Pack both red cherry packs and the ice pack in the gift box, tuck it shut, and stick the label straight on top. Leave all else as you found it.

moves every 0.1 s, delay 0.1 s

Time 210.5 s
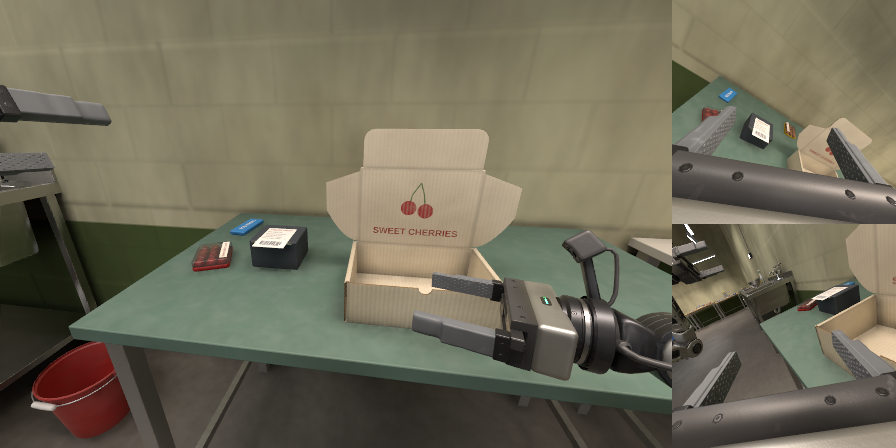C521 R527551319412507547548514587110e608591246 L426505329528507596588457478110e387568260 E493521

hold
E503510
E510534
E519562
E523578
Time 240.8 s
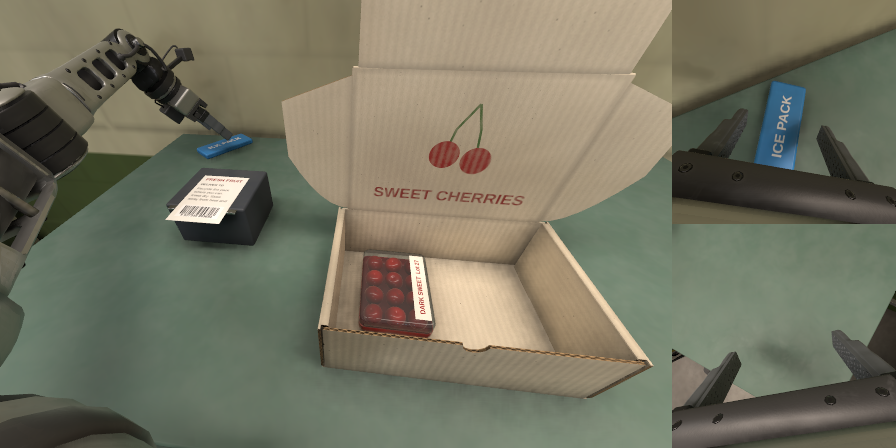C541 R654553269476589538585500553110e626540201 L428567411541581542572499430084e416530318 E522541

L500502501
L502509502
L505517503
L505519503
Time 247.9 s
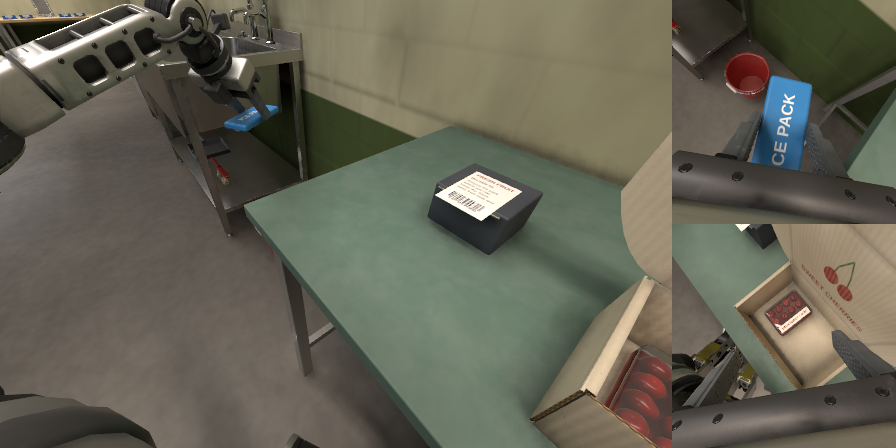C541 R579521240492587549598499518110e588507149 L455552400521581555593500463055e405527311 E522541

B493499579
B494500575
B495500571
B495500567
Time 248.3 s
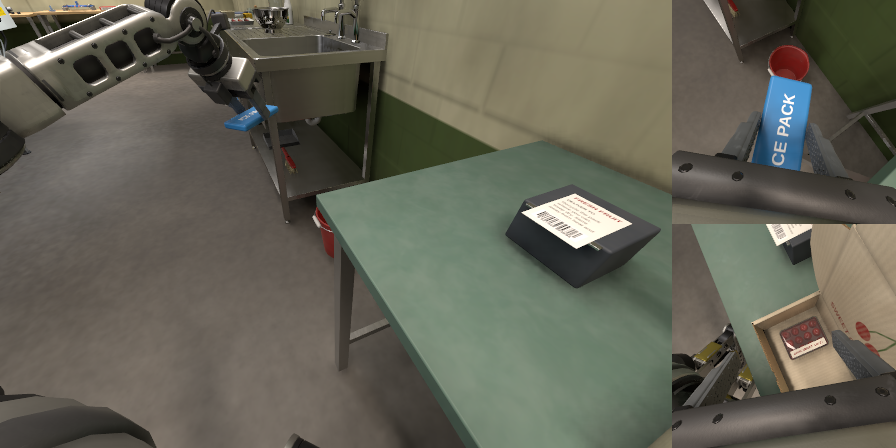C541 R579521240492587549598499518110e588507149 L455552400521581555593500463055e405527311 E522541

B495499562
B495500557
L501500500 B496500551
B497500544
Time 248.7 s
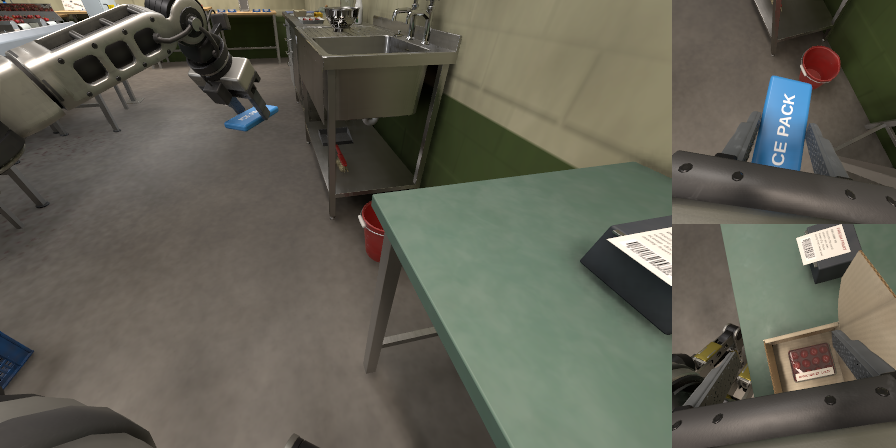C541 R579521240492587549598499518110e588507149 L455552400521581555593500463055e405527311 E522541

L501500500 B497500537
B497500529
R500499499 B498500522
L501499500 B499500515
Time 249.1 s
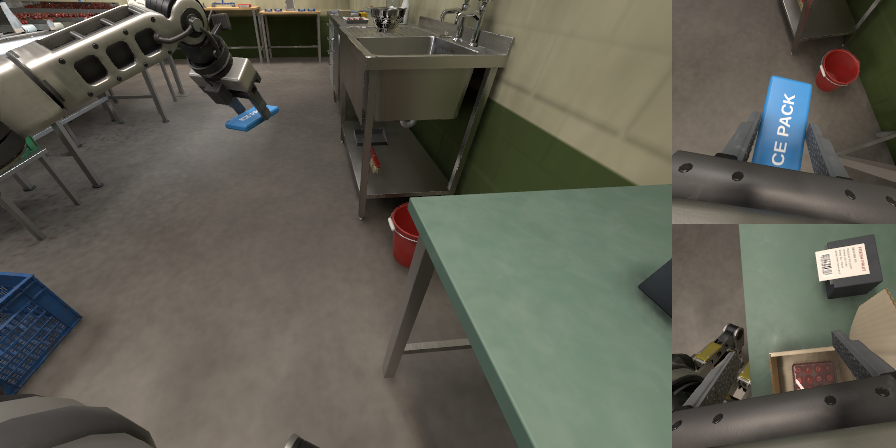C541 R579521240492587549598499518110e588507149 L455552400521581555593500463055e406527311 E522541

L502499500 B499500508
B496500506
B487500513
B474499526
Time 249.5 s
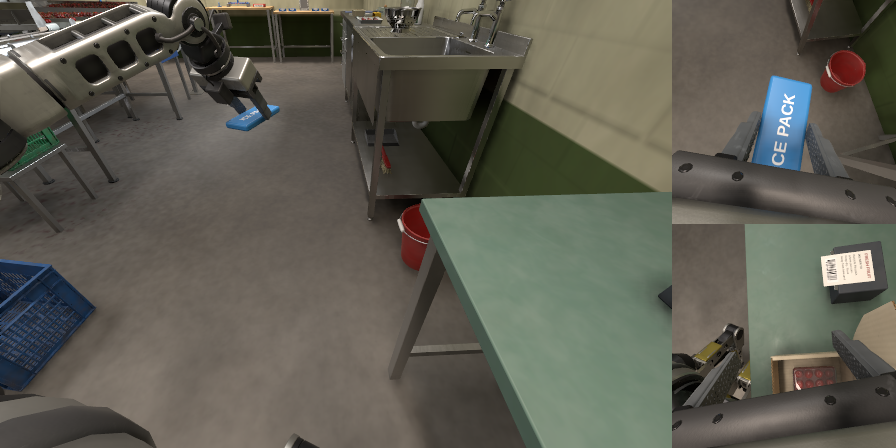C541 R579521240492587549598499518110e588507149 L456552400521581555593500463055e405526311 E522541

L497499499 B462498539
R499500499 B452498550
B444497558
L499499499 B438497564
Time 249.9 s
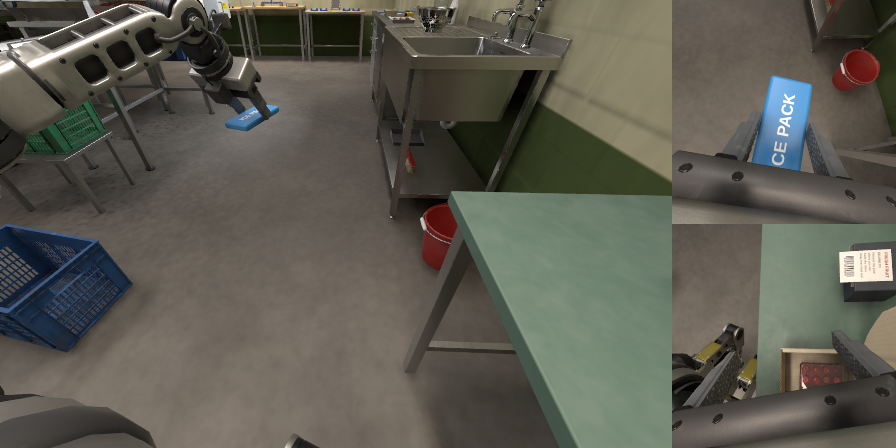C541 R579521240492587549598499518110e588507148 L455552400521581555593501463055e403526307 E522541

B435496568
B434496569
L500500500 B435496567
B439496563
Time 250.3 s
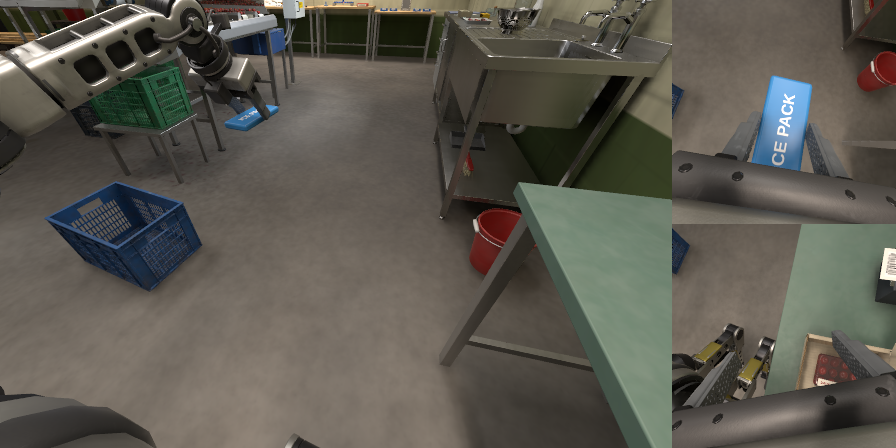C541 R579521240492587549598499518110e588507149 L455552400521581555593500463055e406527311 E522541

B446497556
B455498548
L502500501 B465499537
B476499525
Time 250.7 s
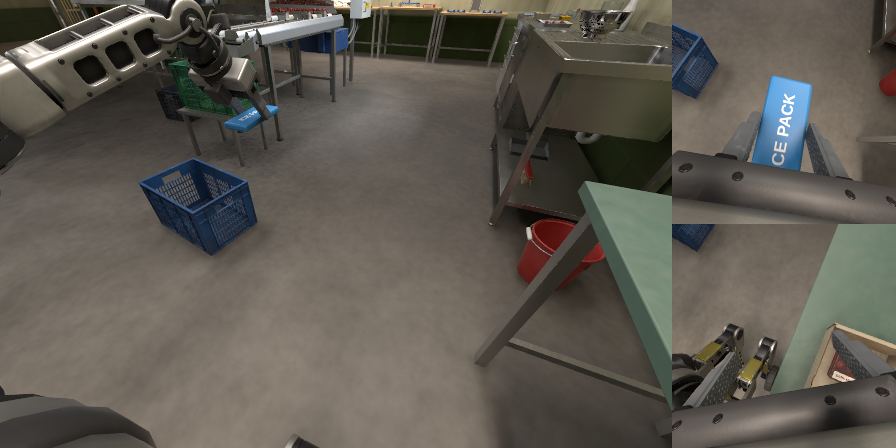C541 R579521240492587549598499518110e588507149 L455552400521581555593500463055e405527311 E522541

B488499512
R501500500 L502501501 B498500500
L502501501 B505500487
B510500476
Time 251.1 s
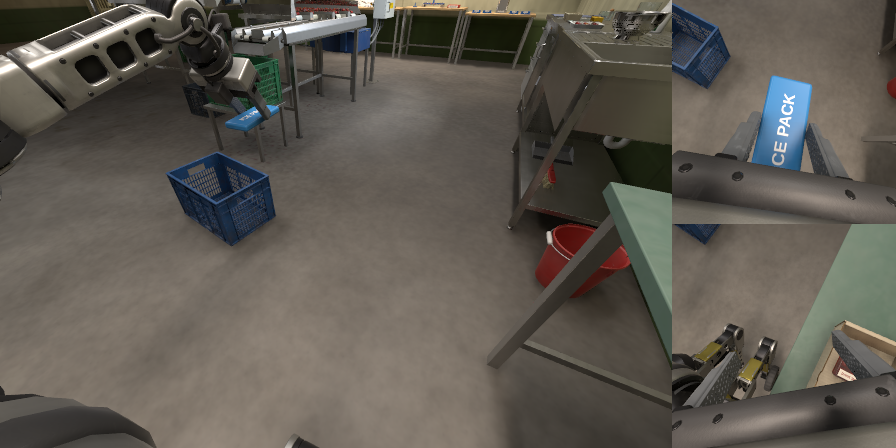C541 R579521240492587549598499518110e588507149 L455552400521581555593500463055e406527312 E522541

L501500500500501500500 B513500465
B516500454
R500500499 L501500500 B519499445
L502499500 B522498437
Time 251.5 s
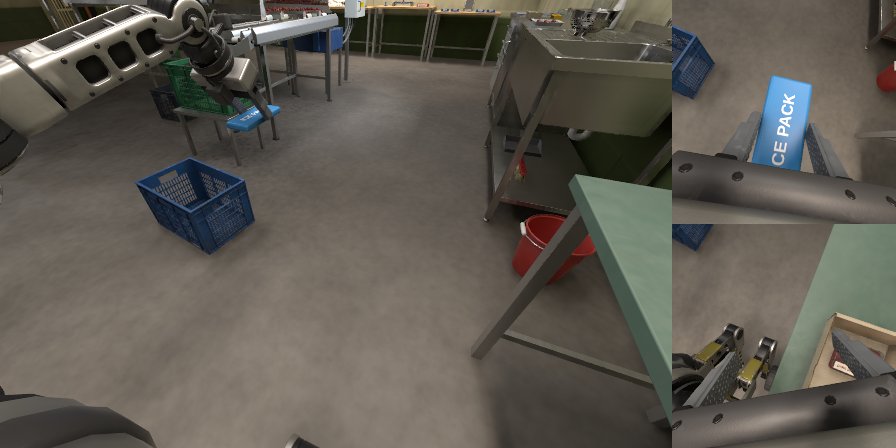C541 R579521239492587549598499518110e587507148 L456552400522581555593500463055e408527314 E522541

B524498430
B526498425
B527498422
B528498420
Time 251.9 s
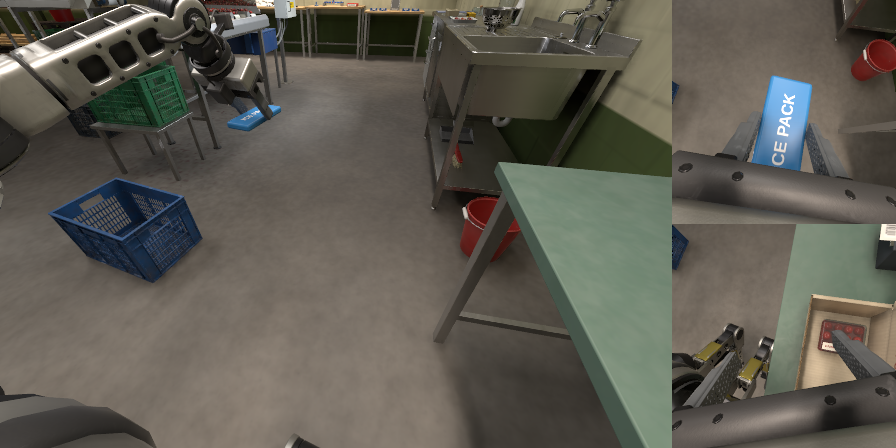C541 R579521239492587549598499518110e586508147 L456552400522581555593500462055e409527315 E522541

L501499500 B528498420
B527498422
L500500500 B526498425
B525498430
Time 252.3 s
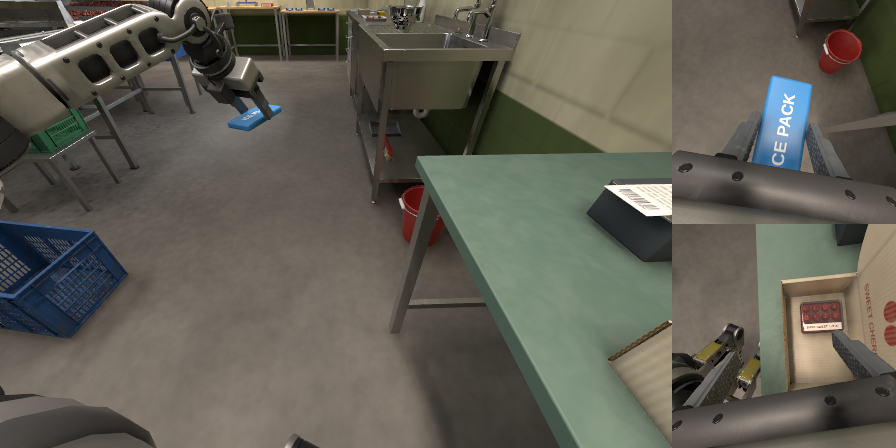C541 R579521239492587549598499518110e588508149 L456552400522581555593500462055e406526312 E522541

B522499437
B519499445
L499499499 B516499454
L499499499 B513500464
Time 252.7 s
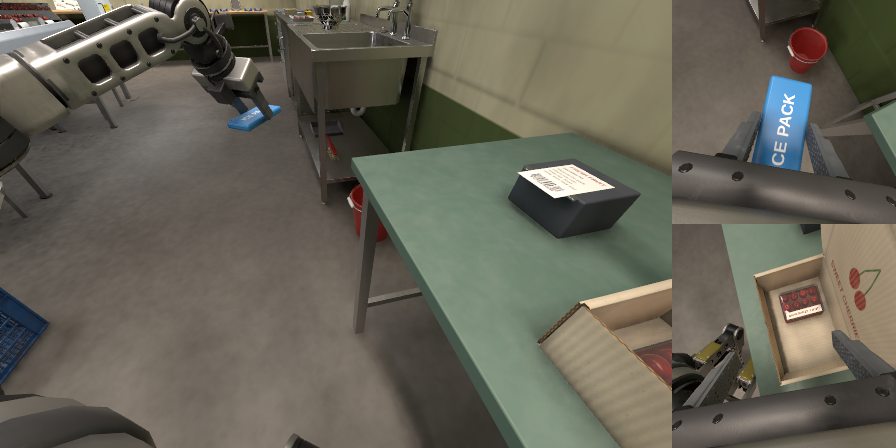C541 R579521239492587549598499518110e588508149 L456552400522581555593500463055e406527312 E522541

B509500475
R499500500 L498499500 B504500486
L498499499
R500500500 L498499499
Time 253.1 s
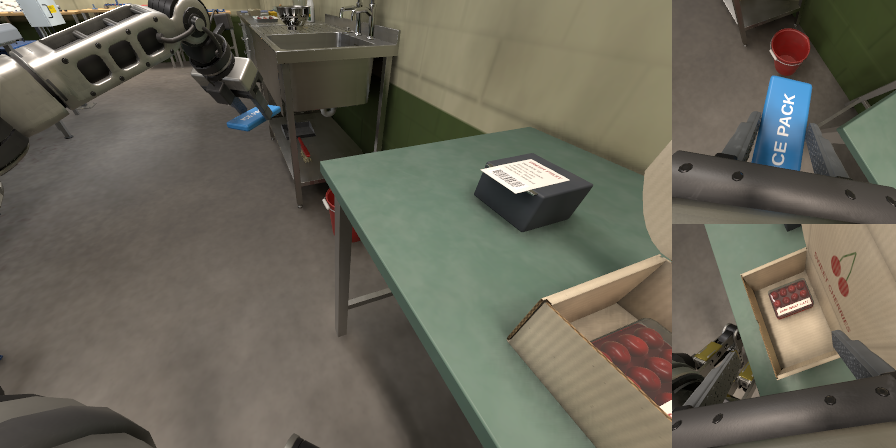C541 R579521239492587549598499518110e588508149 L456552400522581555593500463055e406527311 E522541

hold
hold
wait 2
E493500
E470500
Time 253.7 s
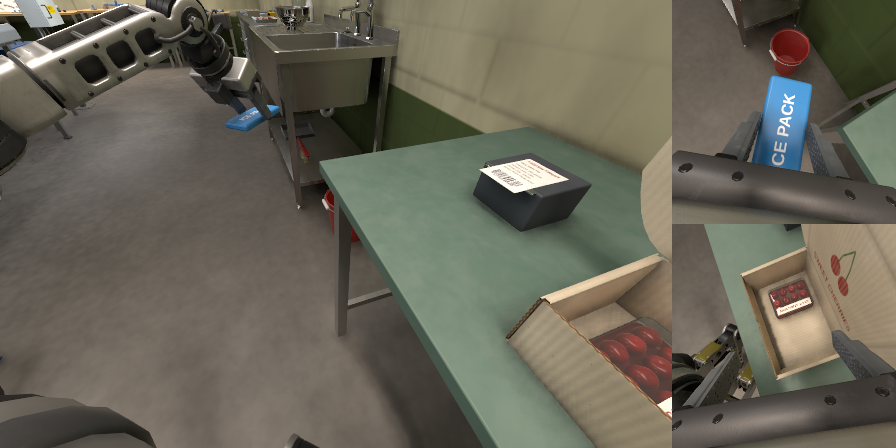C541 R579521239492587549598499518110e588507149 L455552400522581555593500463055e406527311 E522541

E438500
E404500
E379500
E367500
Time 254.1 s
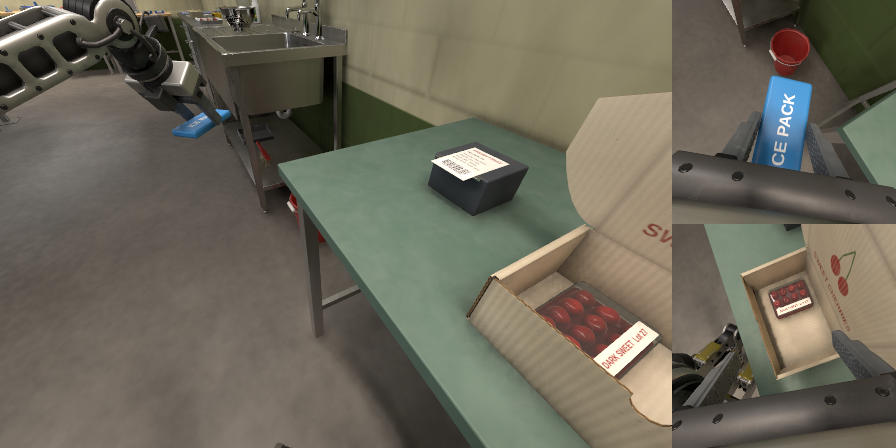C541 R575521255482587546593499537110e602507168 L421552387510581558598500482055e391527290 E510541

E371500
E391500
E424500
hold
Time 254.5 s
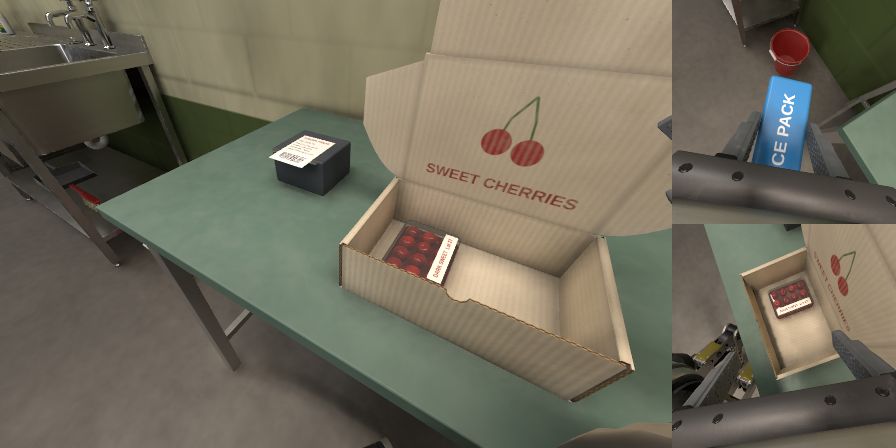C541 R550521290461587531560499580110e618507230 L350552324479581555593500535055e374527225 E479541

hold
hold
hold
hold
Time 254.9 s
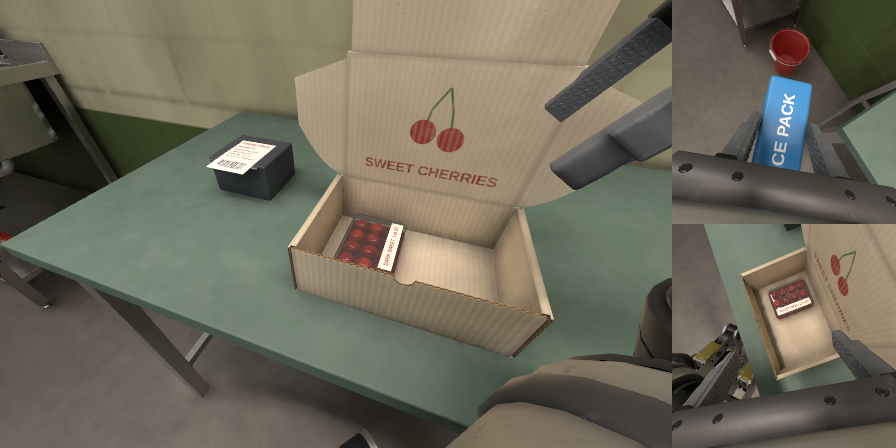C541 R541521297457587525548499588110e617507247 L338552302471581552588500548055e376527207 E471541

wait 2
R520489501500499500500
R540479502499497500500
R550478506499496500500
R550483510499496499500
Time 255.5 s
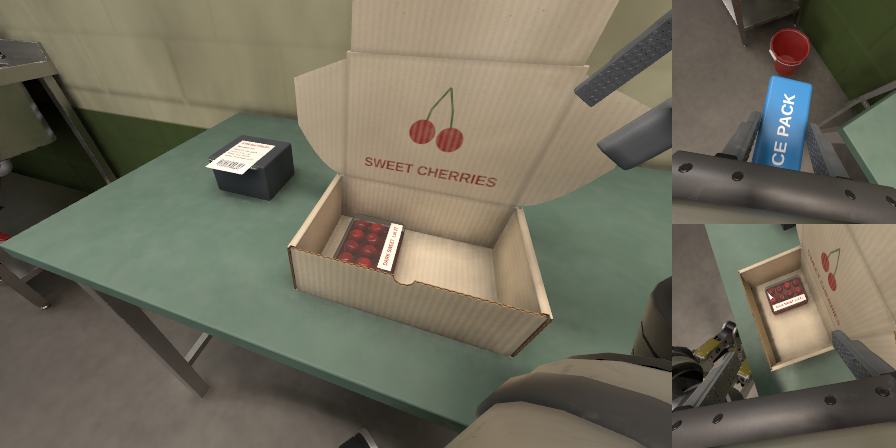C541 R549517298456587523546500589110e618511246 L338552302471581551587500549055e376527207 E471541

R550487516499496498500e503507507
R550491521499496498500e500498504
R547497526499496499500e498492502
R545502530499496499500e497487503
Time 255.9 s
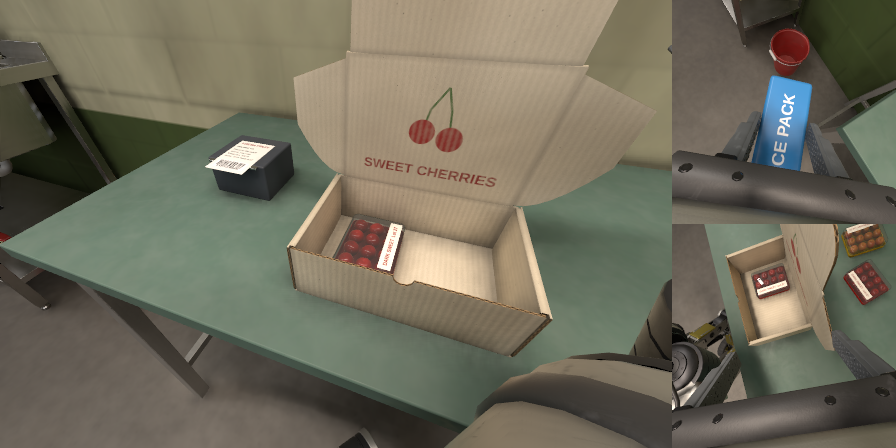C541 R567511302456587520542500591110e619514249 L338552301471581551587500549055e376527207 E471541

R541507535499496499500e496484508
R536512539499496499500e494479511
R529518542500496498500e495482519
R522522545500496498500e496487525
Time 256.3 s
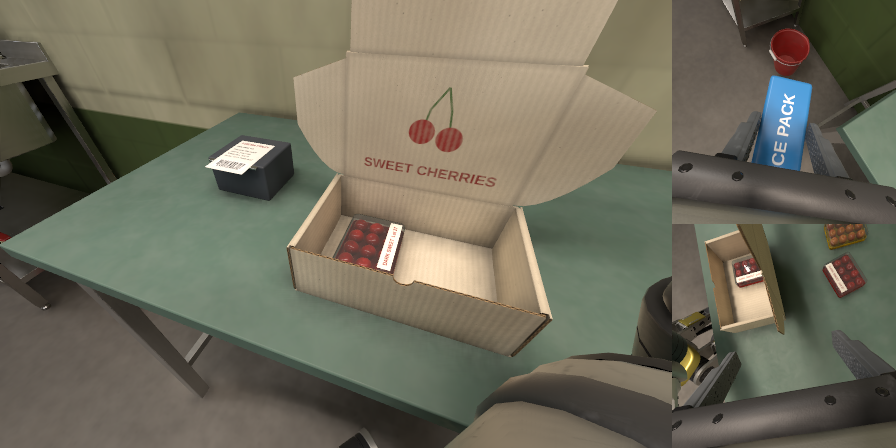C541 R587513318454588515535502594110e617508252 L338552301471581551587500549055e376527207 E471541

R513526546500496499500e496491531
R505530546500496499500e497498535
R497532545500496499500
R490533544500495499500
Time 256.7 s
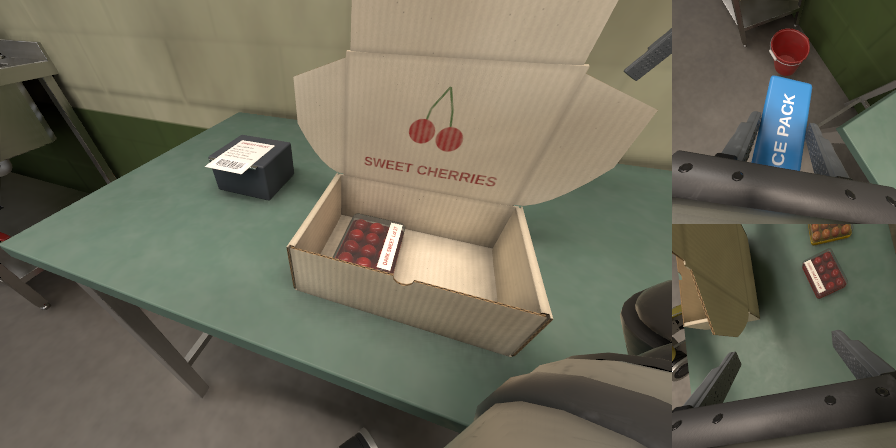C541 R593523336455588512529502596110e616504264 L338552301471581551587500549055e376527207 E471541

R484534541501495499500
R480534538501496499500
R476533535501496499500
R474532532500496500500
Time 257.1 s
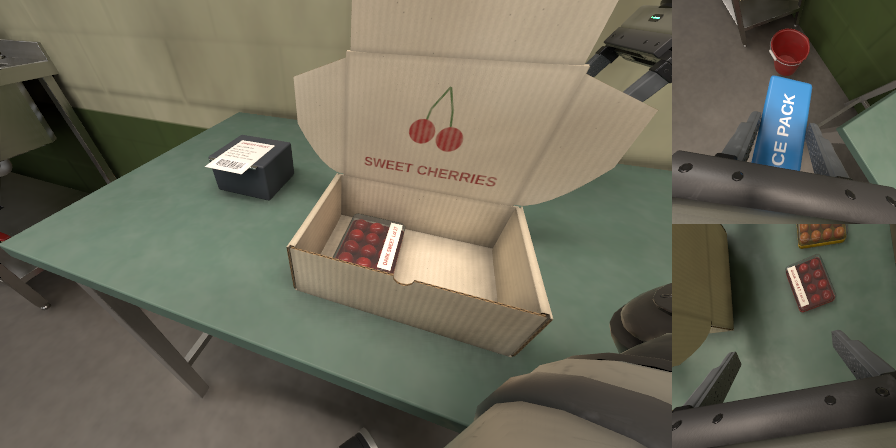C541 R588536352455589509523502597110e614510280 L338552301471581551587500549055e376527207 E471541

R476526525501497500500
R481520517501498500500
R483515514501498500500
R484515514500498500500e493509515
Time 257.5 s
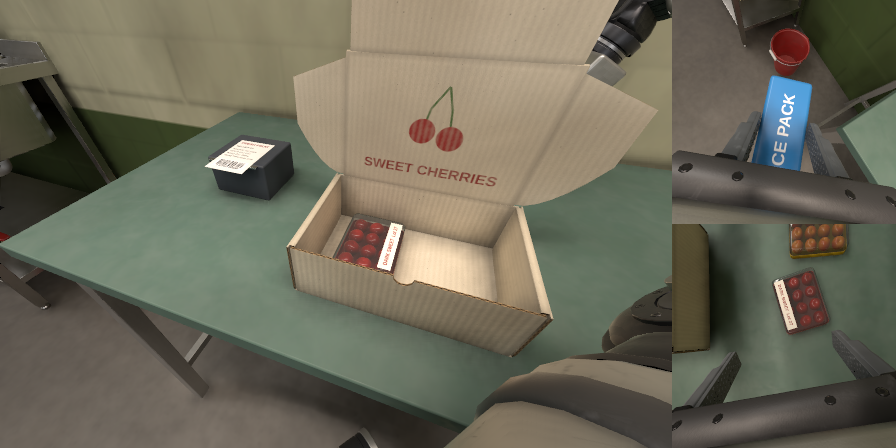C541 R577549365455589507518501598110e611518292 L338552301471581551587500549055e376527207 E471541

R482518514500498500500e492491510
R479518514501497500500e489478510
R477520515501497500500e485475512
R476522515501497500500e484482515
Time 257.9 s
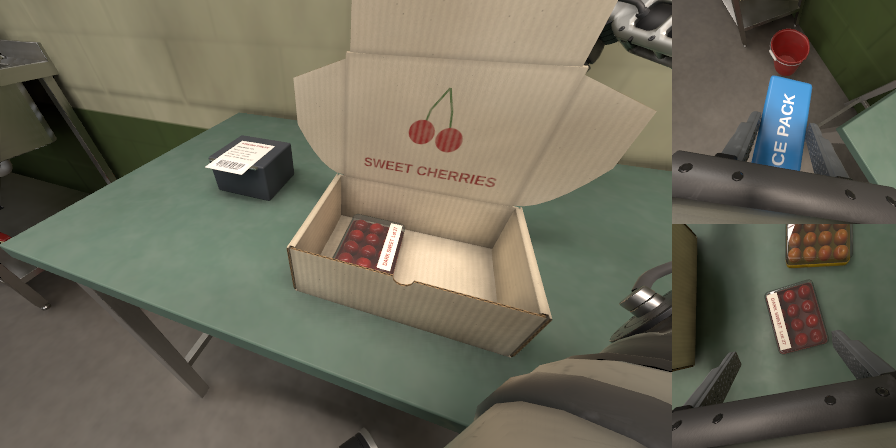C541 R569556370455589506514501599110e608517297 L338552302471581551587500549055e376527207 E471541

R476523513501497500500e484489516
R484516508
R493506503
hold
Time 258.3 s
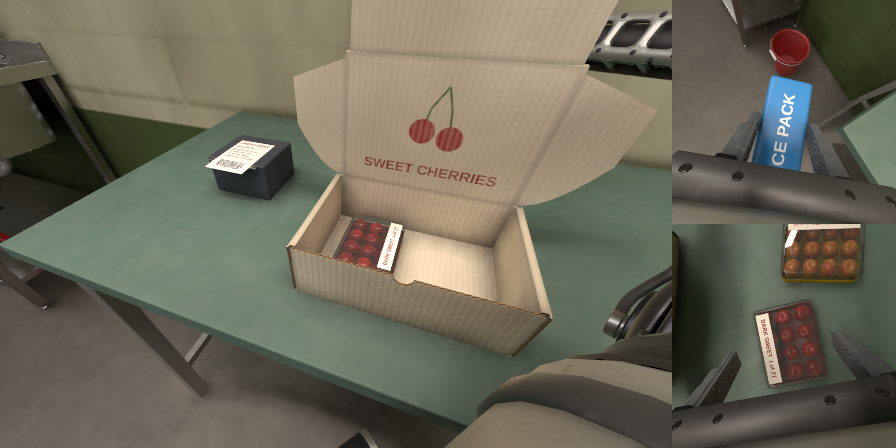C541 R560565376455589504510500599110e602511303 L338552301471581551587500549055e376527207 E471541

R500500500
hold
R500508501
R499516502
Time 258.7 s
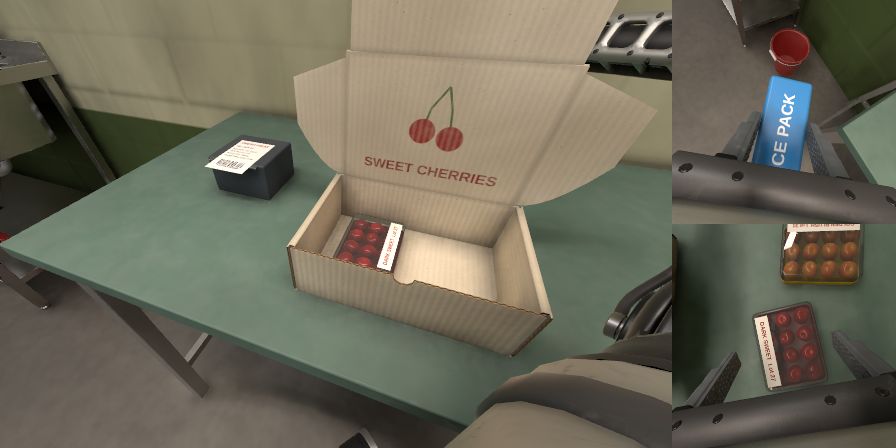C541 R560565376455589505510500599110e601511303 L338552302471581551587500549055e376527207 E471541

R498521502
R497519501
R497512501
hold
